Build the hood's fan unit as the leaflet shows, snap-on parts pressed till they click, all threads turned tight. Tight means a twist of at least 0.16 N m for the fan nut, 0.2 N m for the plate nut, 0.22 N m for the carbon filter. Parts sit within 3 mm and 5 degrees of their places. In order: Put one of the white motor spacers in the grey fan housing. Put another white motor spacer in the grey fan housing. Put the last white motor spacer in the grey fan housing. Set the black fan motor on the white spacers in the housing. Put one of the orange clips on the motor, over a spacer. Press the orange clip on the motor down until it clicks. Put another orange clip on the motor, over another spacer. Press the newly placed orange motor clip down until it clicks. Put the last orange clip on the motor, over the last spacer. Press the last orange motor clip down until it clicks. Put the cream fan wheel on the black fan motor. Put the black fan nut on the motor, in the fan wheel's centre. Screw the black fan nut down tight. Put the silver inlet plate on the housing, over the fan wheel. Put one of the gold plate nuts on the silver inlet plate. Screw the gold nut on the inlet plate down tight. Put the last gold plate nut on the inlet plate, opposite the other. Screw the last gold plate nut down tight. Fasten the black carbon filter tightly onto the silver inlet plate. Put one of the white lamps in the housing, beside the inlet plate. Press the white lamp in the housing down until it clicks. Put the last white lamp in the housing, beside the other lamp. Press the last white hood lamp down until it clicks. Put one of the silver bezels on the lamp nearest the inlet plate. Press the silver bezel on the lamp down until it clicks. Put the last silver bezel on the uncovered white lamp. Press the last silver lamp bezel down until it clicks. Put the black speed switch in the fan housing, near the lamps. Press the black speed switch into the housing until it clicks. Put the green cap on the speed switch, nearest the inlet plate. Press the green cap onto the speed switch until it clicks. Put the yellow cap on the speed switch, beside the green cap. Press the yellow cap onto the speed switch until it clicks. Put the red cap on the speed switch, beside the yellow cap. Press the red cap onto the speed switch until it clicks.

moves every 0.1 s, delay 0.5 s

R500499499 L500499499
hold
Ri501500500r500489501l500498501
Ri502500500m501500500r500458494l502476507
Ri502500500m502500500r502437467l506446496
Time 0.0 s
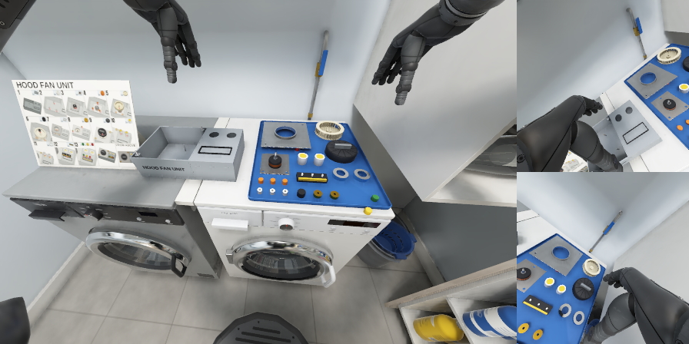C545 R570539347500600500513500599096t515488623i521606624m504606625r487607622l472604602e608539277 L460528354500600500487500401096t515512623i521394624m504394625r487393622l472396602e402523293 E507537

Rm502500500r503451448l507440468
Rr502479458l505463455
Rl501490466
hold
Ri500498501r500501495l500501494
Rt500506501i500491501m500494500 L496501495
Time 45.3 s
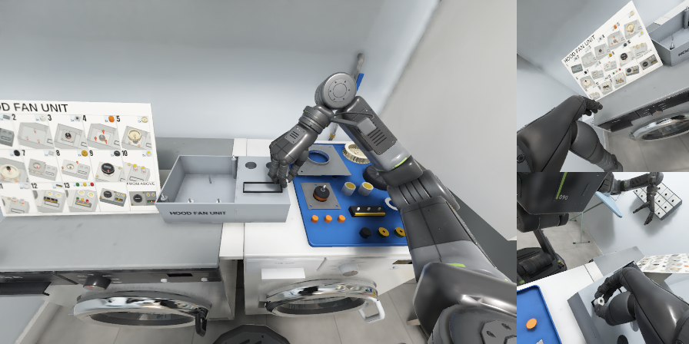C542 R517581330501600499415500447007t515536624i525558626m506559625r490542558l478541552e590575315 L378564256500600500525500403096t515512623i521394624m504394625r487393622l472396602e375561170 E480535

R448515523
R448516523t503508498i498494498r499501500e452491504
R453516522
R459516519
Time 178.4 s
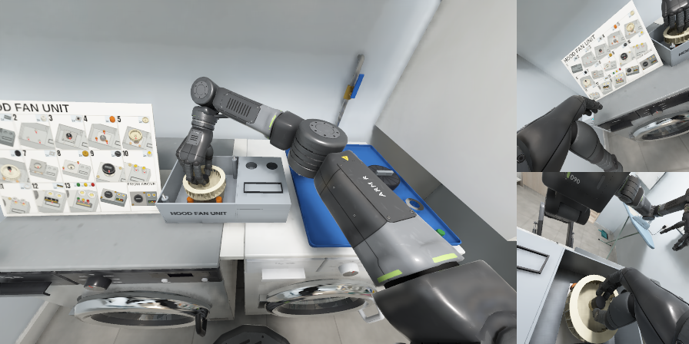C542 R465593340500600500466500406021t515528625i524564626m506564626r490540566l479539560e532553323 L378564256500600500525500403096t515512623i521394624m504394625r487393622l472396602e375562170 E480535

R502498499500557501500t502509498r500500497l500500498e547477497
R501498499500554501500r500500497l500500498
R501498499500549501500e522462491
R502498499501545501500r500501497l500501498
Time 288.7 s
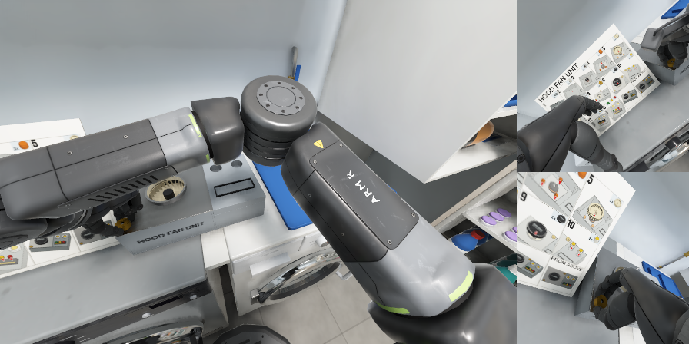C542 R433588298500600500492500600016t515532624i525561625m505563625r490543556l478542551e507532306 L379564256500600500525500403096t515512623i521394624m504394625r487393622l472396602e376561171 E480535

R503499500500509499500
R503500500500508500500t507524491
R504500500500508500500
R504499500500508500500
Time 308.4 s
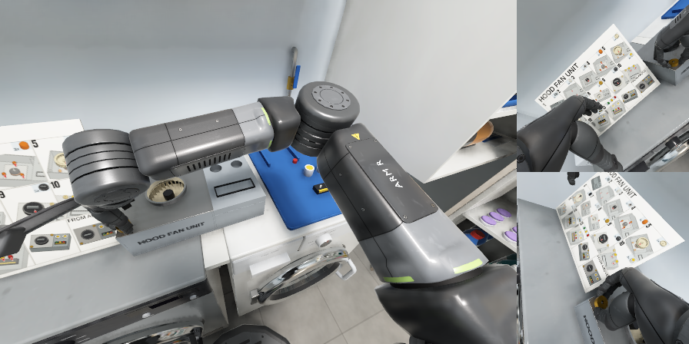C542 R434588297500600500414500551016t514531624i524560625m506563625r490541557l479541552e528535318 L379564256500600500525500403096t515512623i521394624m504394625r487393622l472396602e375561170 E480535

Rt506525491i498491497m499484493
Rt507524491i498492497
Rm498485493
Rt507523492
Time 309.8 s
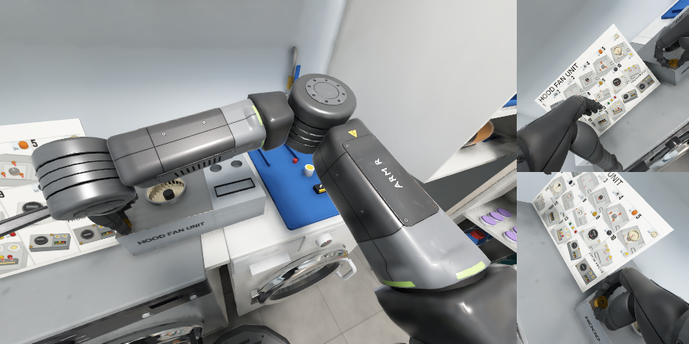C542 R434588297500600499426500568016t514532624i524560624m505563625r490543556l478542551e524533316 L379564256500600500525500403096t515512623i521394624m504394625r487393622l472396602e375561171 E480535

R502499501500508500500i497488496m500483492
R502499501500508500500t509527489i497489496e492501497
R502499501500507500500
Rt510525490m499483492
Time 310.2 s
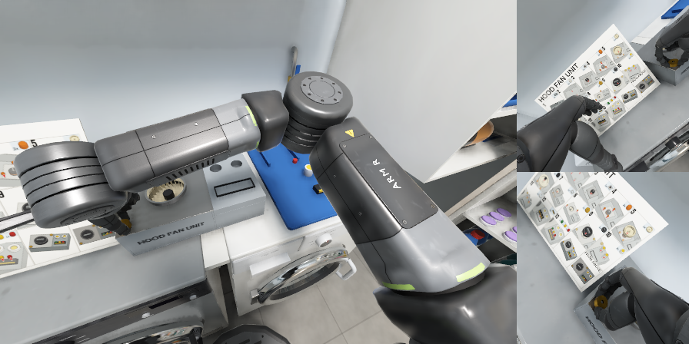C542 R434588297500600499434500575015t513532624i524560625m505563625r490543556l478542551e522532314 L379564256500600500525500403096t515512623i521394624m504394625r487393622l472396602e375561171 E480535

Rt510524491i497490496m499484493
hold
Rt511523491m501485493
R502499502500502499500
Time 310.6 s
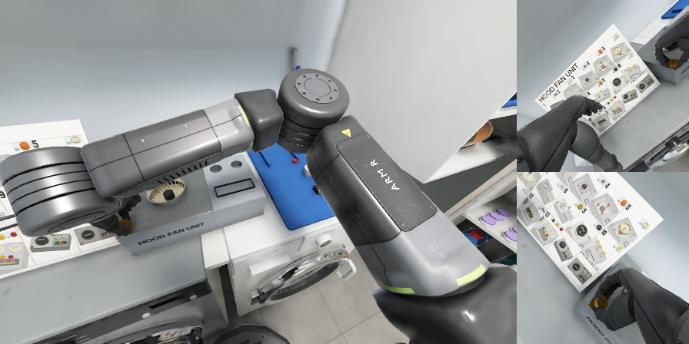C542 R433588297499600499440500580016t512532624i524560625m506564625r490543556l478542551e520532314 L379564256500600500525500403096t515512623i521394624m504394625r487393622l472396602e376562171 E480535

R502499502500504499500
R502499501500506500500t510525490i497488495m499484492
R502499501500508500500
R503499501500509500500t511527489
R503499501500509500500t511529488i497488495m500483492
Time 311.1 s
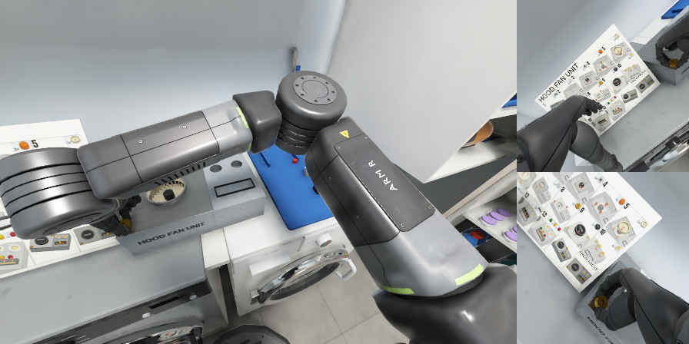C542 R433588297500600500441500581016t513531624i524561625m506563625r490543556l478542551e520532313 L379564256500600500525500403096t515512623i521394624m504394625r487393622l472396602e375561170 E480535

R503499501500509500500t512530487i497487495m500482491
R503499501500509500500
R503499501500509500500t513530487
R503499501500509499500
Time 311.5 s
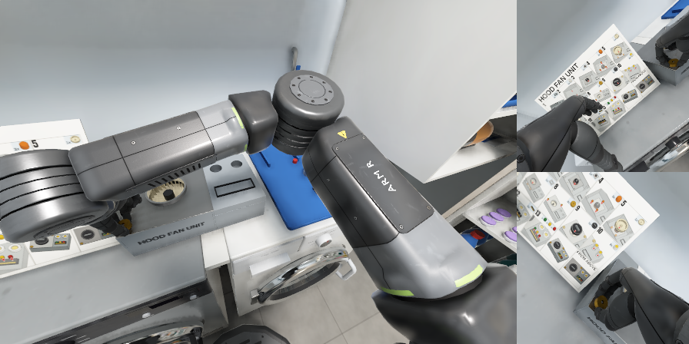C542 R433588297500600500448500585016t513531624i524560624m505563625r490543556l478542551e518531312 L379564256500600500525500403096t515512623i521394624m504394625r487393622l472396602e376561171 E480535

R503499501500509499500
R503499502500509499500
R505499501500508500500t499524490i497486495m500479490
Rt491510496i499490497m500486495
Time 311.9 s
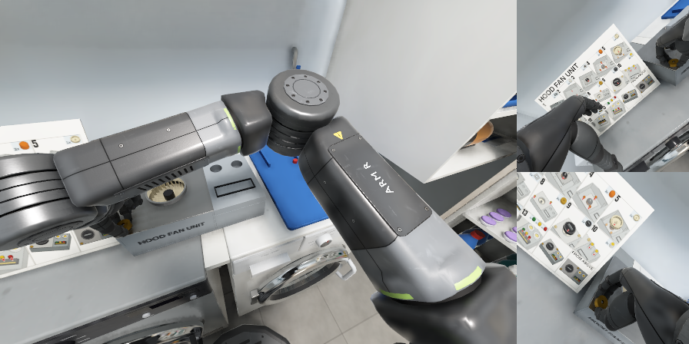C542 R434588297499600500457500590016t512531624i524560624m506563625r490543556l478542551e516531311 L379564256500600500525500403096t515512623i521394624m504394625r487393622l472396602e376561171 E480535

R504499495499502500500t490505499i499492498m499491497
Rt489501501i499494499m498493498
Rt489497502i500496499m499494498
Rt489493504i500497500m500496499
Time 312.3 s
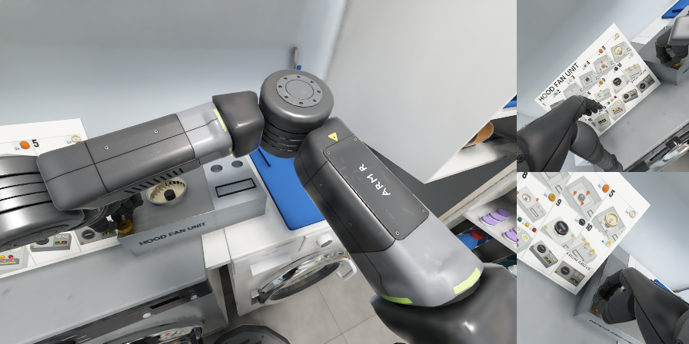C542 R434588298500600500467500594000t529552616i522556623m507557623r490543556l478542551e514531309 L379564256500600500525500403096t515512623i521394624m504394625r487393622l472396602e376561170 E480535

Rt492491504i500499500m500497499r500500501
Rt490484505i501505500m500504500r500499504l500499501
Rt489475506i501511500m500511500r500498508l500499504
Rt489472506i501512500m500512500r500499505l501498505
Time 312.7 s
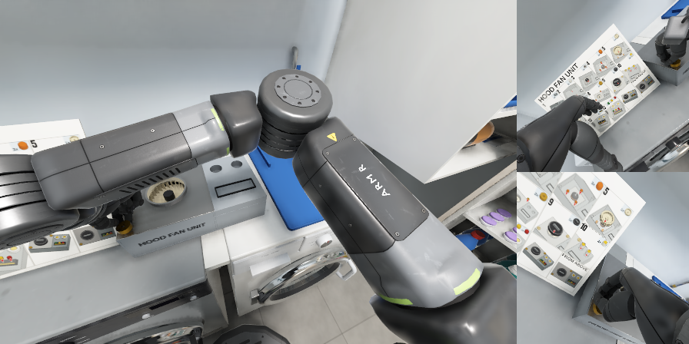C542 R433588298499600500469500595000t528552618i523556624m506556624r490543556l478542551e514531309 L379564256500600500525500403096t515512623i521394624m504394625r487393622l472396602e376561170 E480535

Rt487470507m500509501
Rt485469506r500500502l500500502
Rt484477501m500501500l500500502
Rt496497500r500500502
Rt502507500r500500502l500500502
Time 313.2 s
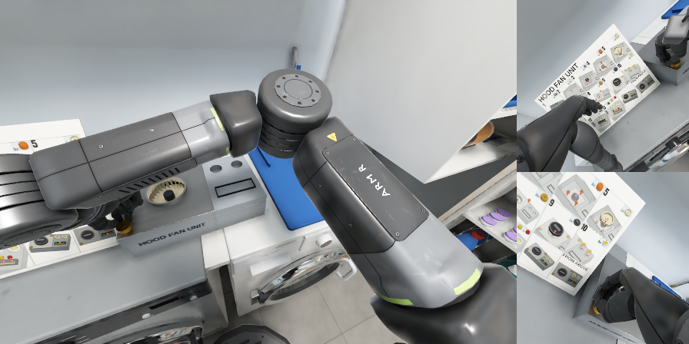C542 R433587298499600500469500595003t528546619i524564625m506564625r490541561l478541554e513530309 L379564256500600500525500403096t515512623i521394624m504394625r487393622l472396602e376561170 E480535

Rt504509500
R501499500r500499501
hold
R502498500l501499501
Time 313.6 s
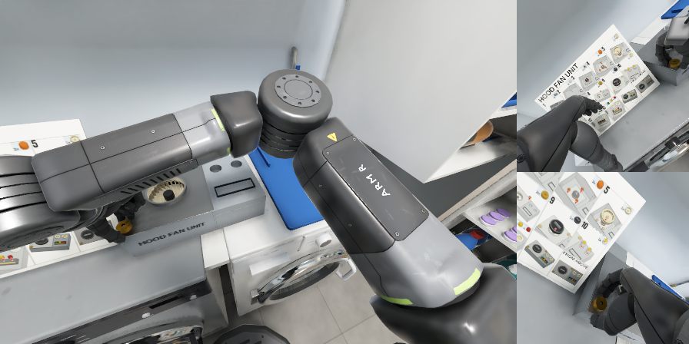C542 R434588298499600499469501595042t511514624i524570625m506570625r490541564l478540557e513531309 L379564256500600500525500403096t515512623i521394624m504394625r487393622l472396602e375561171 E480535

R501497500
R501496500
hold
hold
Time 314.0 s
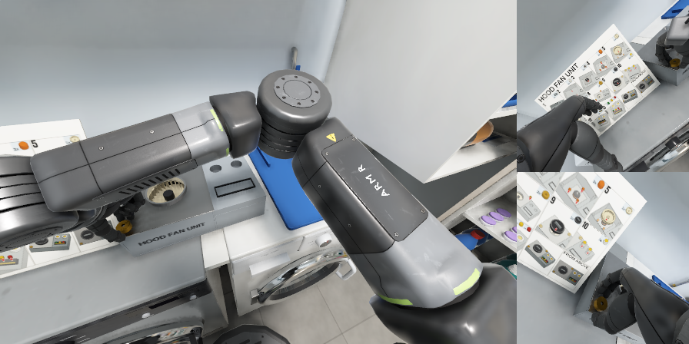C542 R434588297500600499468501595033t515522624i524570625m506570625r490540566l478540559e513531309 L378564256500600500525500403096t515512623i521394624m504394625r487393622l472396602e375562170 E480535

hold
hold
hold
R503501499500492500500t500501500i500501500
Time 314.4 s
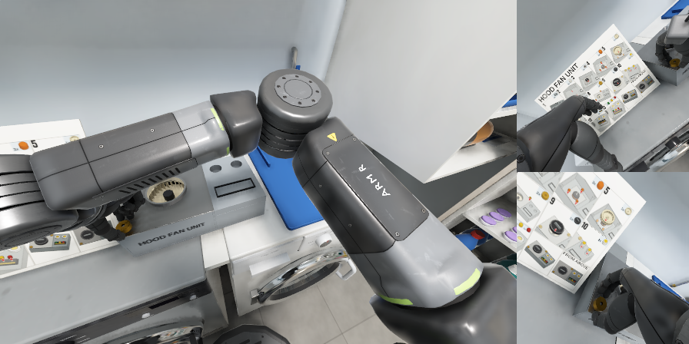C542 R434587297500600499468501595033t515523624i524570625m506570625r490540566l479539560e513530309 L379564256500600500525500403096t515512623i521394624m504394625r487393622l472396602e375562170 E480535

R504502499500483500500t501510498i499496500m500496499r500500499l500500499
R504502499500469500500t500502500i500499500m500498500r500500501l500500501
R503500500500459501500t501508498i500497499m500496499r500500499l500500499
R502499500500453501500t502519495i499491498m500491497r500500497l500500498e534513520
R502499500500452501500t502524492i499488497m500488496l501500497
R501498501500452501500t499493502i500502501m500504502r500500501l500500501
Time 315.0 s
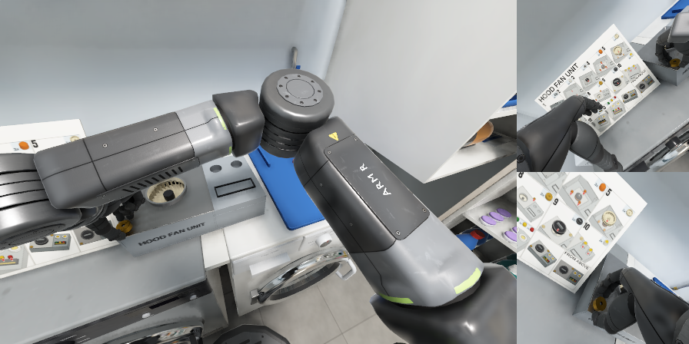C542 R434588297500600499459501591029t515525624i524570625m506569625r490540566l479539559e516531311 L379564256500600500525500403096t515512623i521394624m504394625r487393622l472396602e376562171 E480535

R500498500500454501500t497491502i500504501m500506502
R501499501500469501500t495490502l500500502
R501499500500486501500t498495500m500502500
Rt499500500i501500500
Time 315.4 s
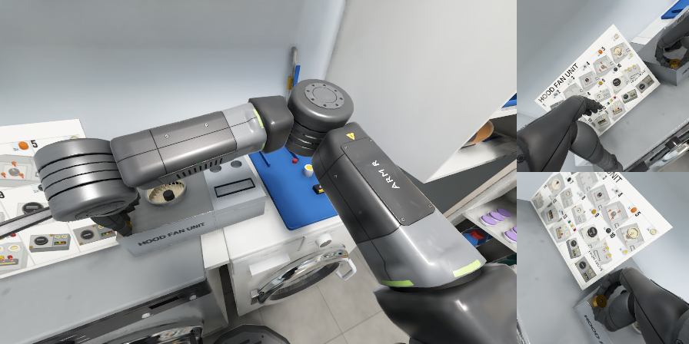C542 R435588297501600499416501554017t518532623i524565624m506564624r490540563l479539557e527536318 L378564256500600500525500403096t515512623i521394624m504394625r487393622l472396602e375562170 E480535

Ri500499500m500499500
Rt500502500
hold
R500500499
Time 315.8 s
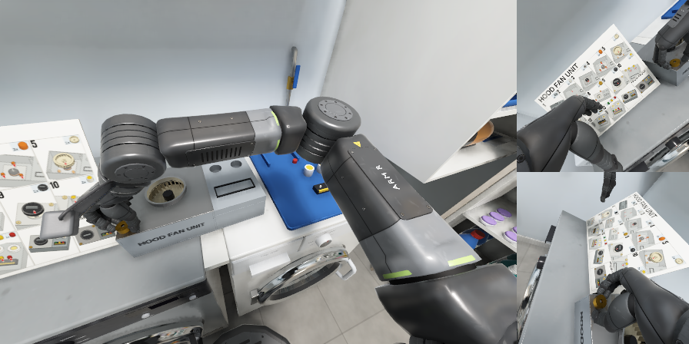C542 R435588297500600500401500513031t515524625i524569625m506569625r490540566l479539559e533543321 L378564256500600500525500403096t515512623i521394624m504394625r487393622l472396602e375562170 E480535

Rt501506500i500495500m500495500
R500500499500499500500
Rt501506500i500495500m500495500
R501500500500500500500t500502500i500499500m500499500
Rt501517495i499493498m500493497r500500499l500500499
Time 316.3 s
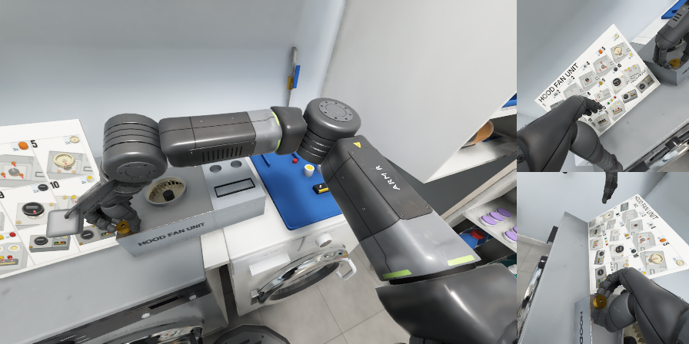C542 R434588297500600500401500513029t514525625i524568625m506569625r490540566l479539559e533543322 L378564256500600500525500403096t515512623i521394624m504394625r487393622l472396602e375562170 E480535

Rt503531487i498485494m499486493r500500497l501500497
R501500500500502500500t505538481i497481492m499483491
R501499500500504500500t505536483r500500497l501501497
R500499500500507500500t506538481i496480492m500481491r500500497
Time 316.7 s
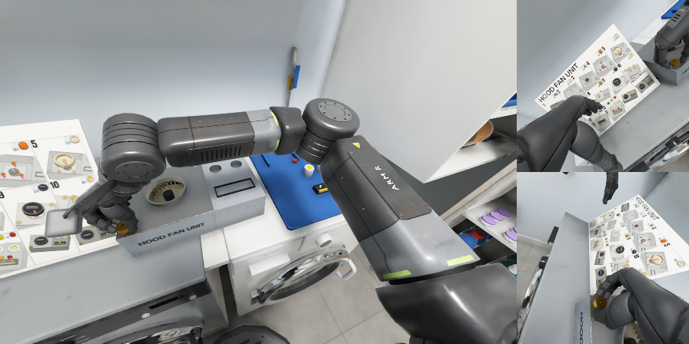C542 R434588297500600499401500513019t515530625i524564626m506563625r490540565l479539559e533543322 L378564256500600500525500403096t515512623i521394624m504394625r487393622l472396602e375562170 E480535

R500499501500508501500l500500498e496492497
R501499501500508501500t507536483i497481493m500482492r500500497l500500498
R501499500500507500500t507533485i498483494m499484493l500500498
R501499500500508500500t507530487i498484495m499486494r500501497l500501498
R501499500501508500500t507527489i497487495m500487494l500501498
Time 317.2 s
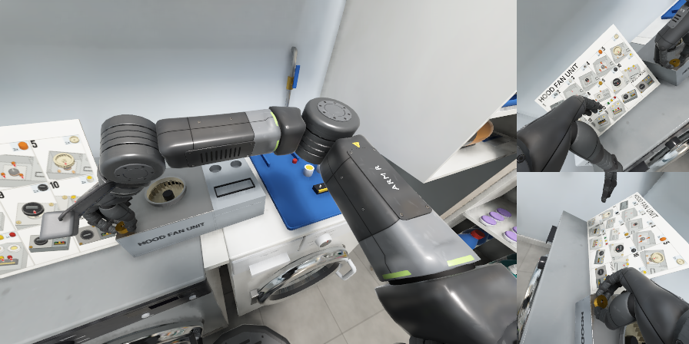C542 R434588297500600499402501517016t513532624i524562625m505562624r490540562l479540555e532542321 L378564256500600500525500403096t515512623i521394624m504394625r487393622l472396602e375562170 E480535

R501499500501508500500t507524491i497489496m500489495
R501499500500507500500t507521492i497490496m500490496r499501499l500501499
R501499500500507500500t508520493i497490497
R501499500500508500500r500501499
